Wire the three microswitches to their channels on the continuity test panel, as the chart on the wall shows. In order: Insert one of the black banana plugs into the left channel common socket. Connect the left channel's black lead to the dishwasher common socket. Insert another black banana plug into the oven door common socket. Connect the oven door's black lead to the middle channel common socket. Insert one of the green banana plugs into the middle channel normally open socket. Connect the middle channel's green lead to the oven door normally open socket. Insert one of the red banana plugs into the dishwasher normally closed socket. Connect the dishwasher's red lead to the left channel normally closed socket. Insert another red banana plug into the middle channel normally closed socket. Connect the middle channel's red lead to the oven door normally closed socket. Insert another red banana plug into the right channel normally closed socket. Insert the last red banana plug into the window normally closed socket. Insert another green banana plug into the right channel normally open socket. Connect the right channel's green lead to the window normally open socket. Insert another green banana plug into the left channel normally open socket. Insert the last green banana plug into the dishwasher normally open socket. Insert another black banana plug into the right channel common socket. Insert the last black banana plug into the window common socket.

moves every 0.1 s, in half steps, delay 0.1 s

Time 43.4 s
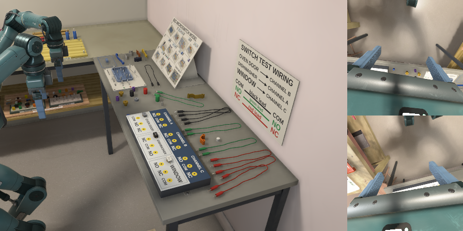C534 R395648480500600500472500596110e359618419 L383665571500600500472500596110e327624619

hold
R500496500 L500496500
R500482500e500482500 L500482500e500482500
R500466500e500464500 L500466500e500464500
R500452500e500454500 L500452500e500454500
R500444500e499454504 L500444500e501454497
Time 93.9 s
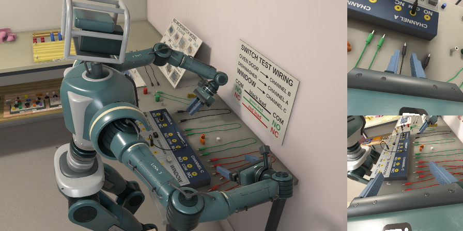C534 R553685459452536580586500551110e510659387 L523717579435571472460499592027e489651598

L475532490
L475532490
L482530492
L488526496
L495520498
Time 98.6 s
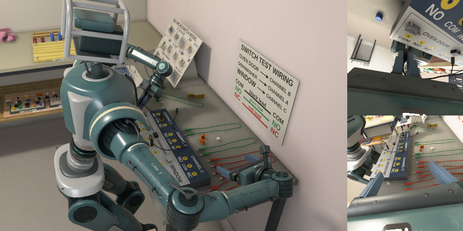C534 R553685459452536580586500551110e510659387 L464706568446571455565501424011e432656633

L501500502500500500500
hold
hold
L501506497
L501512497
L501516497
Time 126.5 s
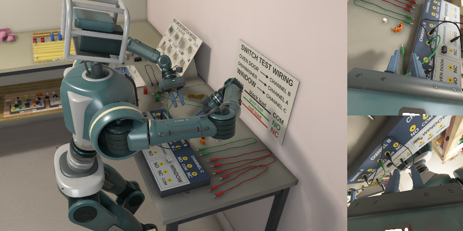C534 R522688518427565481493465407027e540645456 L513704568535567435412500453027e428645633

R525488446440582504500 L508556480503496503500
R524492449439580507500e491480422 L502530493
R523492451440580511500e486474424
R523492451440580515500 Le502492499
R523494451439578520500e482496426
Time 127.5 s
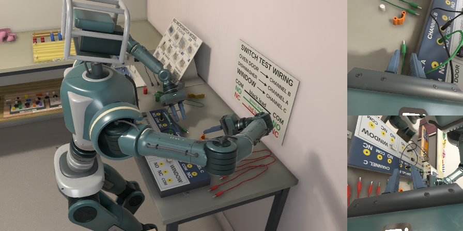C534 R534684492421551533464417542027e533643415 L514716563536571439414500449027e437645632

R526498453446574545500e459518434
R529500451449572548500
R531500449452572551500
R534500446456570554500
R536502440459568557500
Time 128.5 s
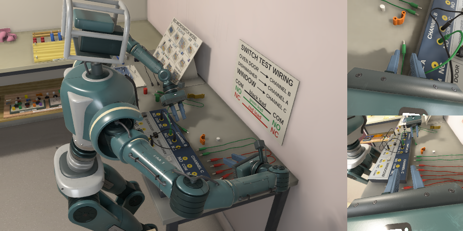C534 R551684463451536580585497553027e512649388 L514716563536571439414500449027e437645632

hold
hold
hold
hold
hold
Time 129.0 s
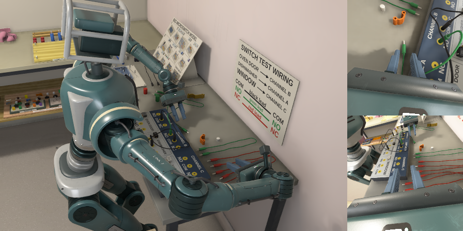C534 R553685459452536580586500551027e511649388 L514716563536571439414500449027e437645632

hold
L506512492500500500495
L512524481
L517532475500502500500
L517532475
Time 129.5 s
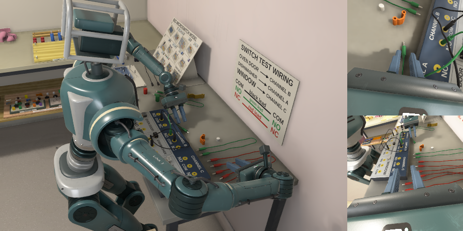C534 R553685459452536580586500551027e511649388 L516720560535571439413500450022e442646631

L512530481
L506526487
L502520495
L502512499
L500506500
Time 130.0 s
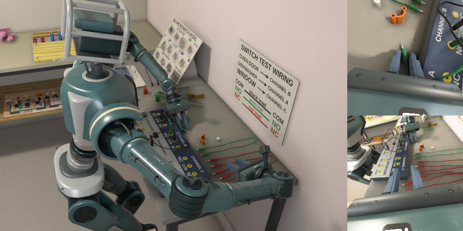C534 R553685459452536580586500551027e511649388 L518726557535571439413500450022e447649630

hold
hold
L500504500501500502479
hold
hold
hold
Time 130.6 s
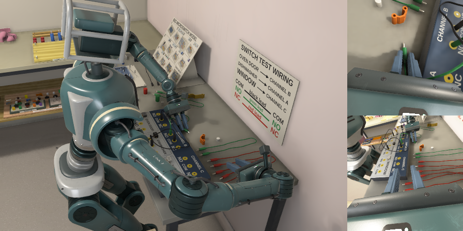C534 R553685459452536580586500551027e511649388 L519726558536571439413500450011e448649630

hold
hold
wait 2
L495476498
L493446498502506499500
L493420498510530486500
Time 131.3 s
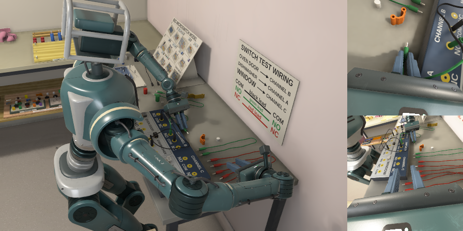C534 R553685459452536580586500551027e511649388 L518723557535571439413500450011e447648630

L487416498520560472500
L482420498525578463500e488484502
L478430499525582462500e499482498
L476438498523584462500e502484499
L474444499522586460500e504488499
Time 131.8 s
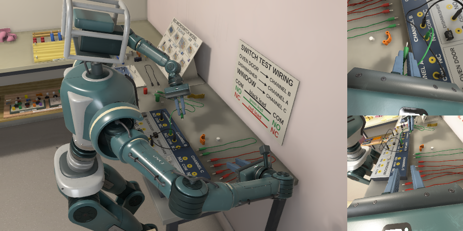C534 R553685459452536580586500551027e511649388 L514703557519575437405529507011e443643631

L470450500519588457500e509490495
L467456501515590459500e504494499
L465458504511590460500e504494499
L463462503507590459500e504496499
L463466503503590461500e504498499
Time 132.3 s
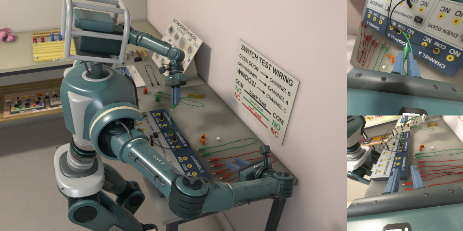C534 R553685459452536580586500551027e511649388 L506691557499581442454551573011e444640630

L458470502499592460500e502500499
L456474503495592462500e500502500
L456478503490592461500e498504501
L456480503487592462500e502506499
L456482503483592466500
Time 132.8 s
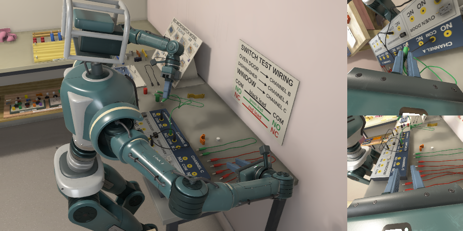C534 R553685459452536580586500551027e511649388 L494683558480583448547555569011e444641630

L454486502478592468500
L451490500474592469500
L449494501470590470500e497516503
L449500499468590471500e499514503
L449512499465588474500e501520502
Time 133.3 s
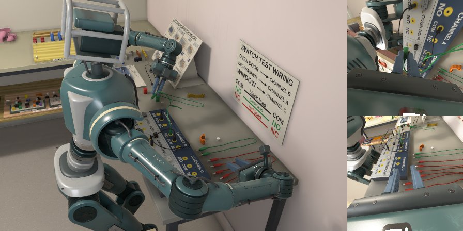C534 R553685459452536580586500551027e512648388 L481681558462579453591542498011e444645631

L453522498462588475500e506528500
L458540496458586479500e514536497
L466556495459584481500
L473572495460576482500
L479582495465566485500
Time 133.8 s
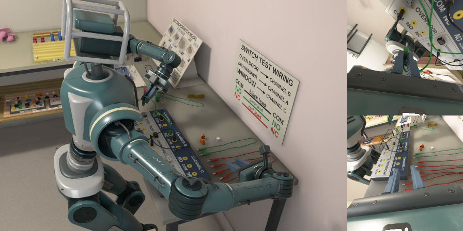C534 R553685459452536580586500551027e511649388 L472691557444573461570516430011e447652630

L484578497478542491500
L489562500
L494534500
hold
hold
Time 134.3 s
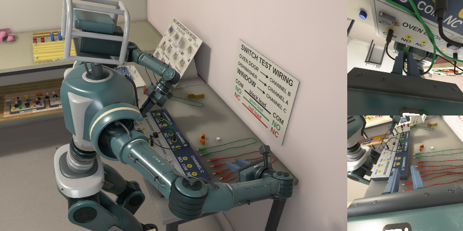C534 R553685459452536580586500551027e511649388 L468706557439571466551502414011e449662628

hold
hold
L502506499e502496499
L502514499e502498499
L502516499
L502514499
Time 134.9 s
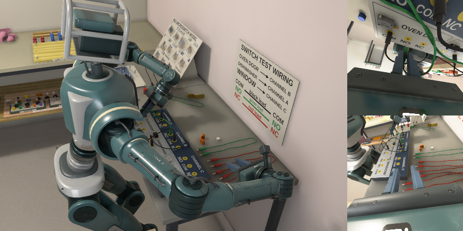C534 R553685459452536580586500551027e511649388 L468707557439571466551502414011e449662628

L502510499499500498500
L500510500
L500512500
L500510500
L500506500
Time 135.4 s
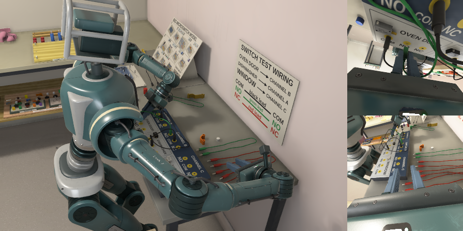C534 R553685459452536580586500551027e511649388 L469710557439572466551502414011e449663628

L500504500
hold
hold
L500510500
L500518500
L500520500
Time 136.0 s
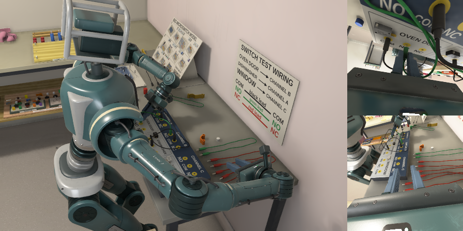C534 R553685459452536580586500551027e511649388 L468712557439571466551501414011e449664628

L500520500
L500520500
L500518500
L500518500
hold
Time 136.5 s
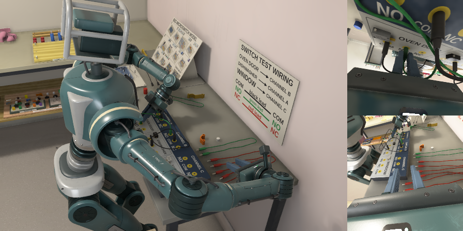C534 R553685459452536580586500551027e511649388 L468713557438571465550501414011e449665628

L500512500
L500504500
L500500500
L500496500
hold
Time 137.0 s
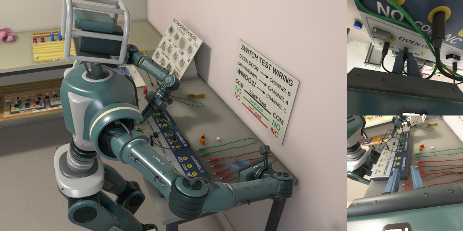C534 R553685459452536580586500551027e511649388 L468713557439572465551501414011e449665628

hold
R502506525497486497500 L503496501500500500516
R504516552492470494500
R503526580488448490500
R503534586484430485500 L503496501
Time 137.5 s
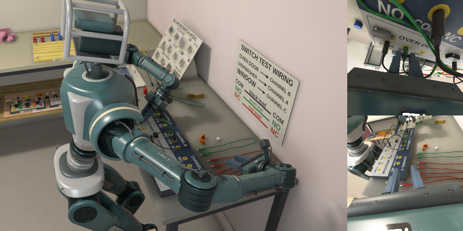C534 R554688468439542567574500567027e522648398 L469713557440572466551501414027e449665628

R502538589484418480500 L512476509
R504542583487416477500 L526452518
R502550576491416474500 L536426536
R502558571492416473500e531504665 L540410547501496504500e503456503
R504568571497418473500e517510660 L537420555513474512500e492454507
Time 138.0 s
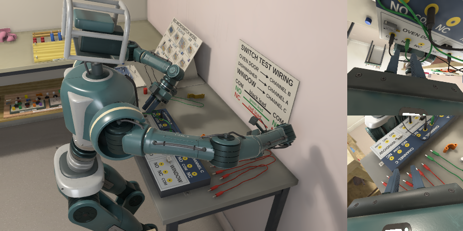C534 R554698487421560513516500599027e539649431 L474701562440572465551501414027e450661628

R506574566500426477500e500522642 L530440553523450524500
R504570552503452484500e493530598 L521462546533432533500
R502556535502476493500 L516474539538422540500
R501534515501492497500 L512484534538420546500
R500512506 L511486532536420549500
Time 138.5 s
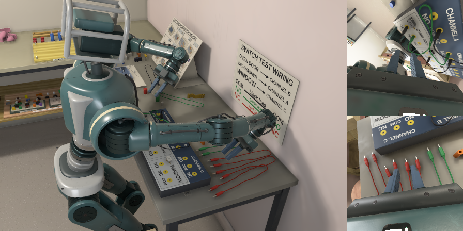C534 R555715501432570479471500596027e540655462 L481689574444567451582536455027e444652631

L511488530533420552500
L510488528532420554500
Re499498498 L510490528531422557500e466488506
R500500500 L510490528529422558500e467486503
L511492526526424561500e465490504
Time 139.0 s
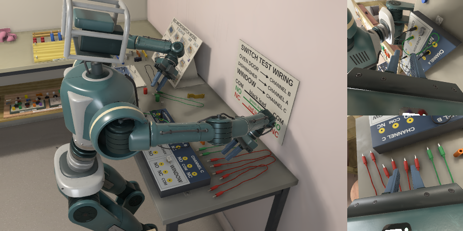C534 R555715501432570479471500596027e539655464 L484685583457559431554578532027e433649633

L511494526521424565500e469498503
L513494525517424566500e471498502
L514494527516426569500e465500502
L514494527512428570500e468498501
L516498526508430571500e470498500
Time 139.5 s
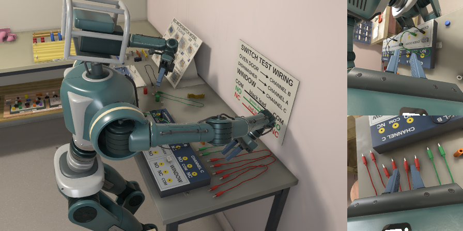C534 R555715501432570479471500596027e539656463 L487684589477550417472579555027e425648633

L516498528503430573500
L519498529499430575500
L518500534495432574500
L522502537493434575500
L524504544488434574500
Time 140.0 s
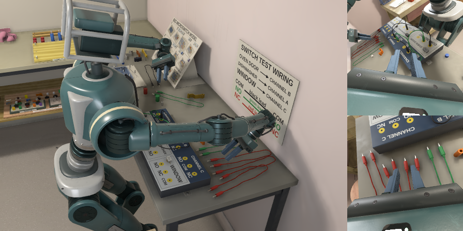C534 R555715501432570479471500596027e539656463 L491683597499541409412543520027e420649633

L526504548485440571500
L524506549486458550500
L519508542492478526500
L511506526
hold
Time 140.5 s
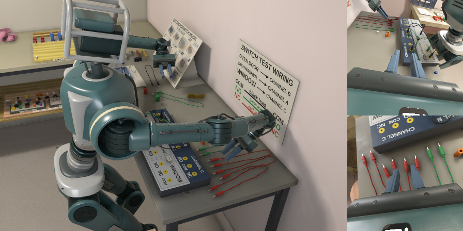C534 R555715501432570479471500596027e539656463 L497685609517536408402500482027e419650633

L500500500500500500500
hold
R500502500
R490512497
R482522496
R476530492
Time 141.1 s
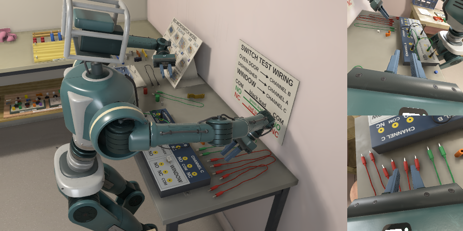C534 R554717501432570479471500596027e540656463 L497685609517536408402500482027e419650633

R474534492
R479532495
R488528496
R495520498
R499514498
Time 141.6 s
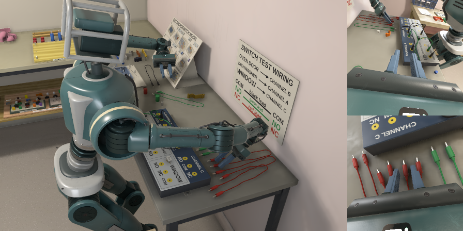C534 R549725499432570479471500596027e540659458 L497685609517536408402500482027e419650633

R500506500
hold
hold
R500504500499502498473
hold
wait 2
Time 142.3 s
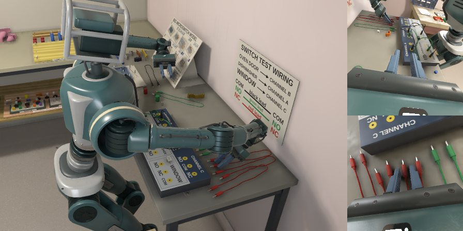C534 R549725500432571480472500596014e540659458 L497685609517536408402500482027e419650633

hold
hold
hold
hold
R499474490e505478485
R497442480503498501500e506452464 Le501496497
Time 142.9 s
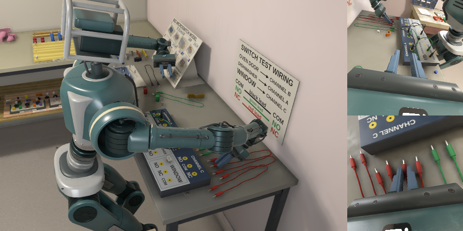C534 R549725499432571480472500596011e540659458 L497685609517536408402500482027e419650633

R492404471513488502500
R487384462522476503500
R483378457530468502500
R480378456536462500500e488438419
R478382455540456499500e480440420
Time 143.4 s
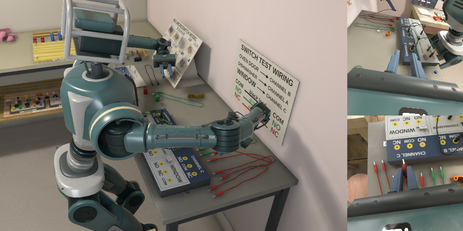C534 R546699490436574481456484588011e541644442 L497685609517536408402500482027e419649633

R475386454541452496500e475448424
R471392455541448496500e469444430
R467394456541446496500e465444436
R464396458541442496500e461448439
R457400458539442497500e459454445
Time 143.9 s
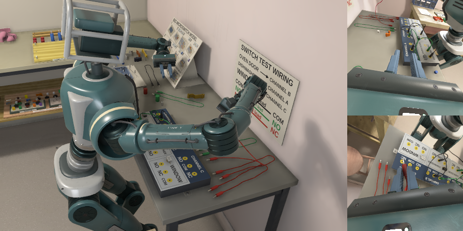C534 R539670478448584484422461549011e533629423 L497685609517536408402500482027e419650633

R448404461540440499500e454450448
R437410467539438501500e450446454
R420430480537436504500e457462462
R405456496534438505500e473486471
R395492516533438509500e490502484
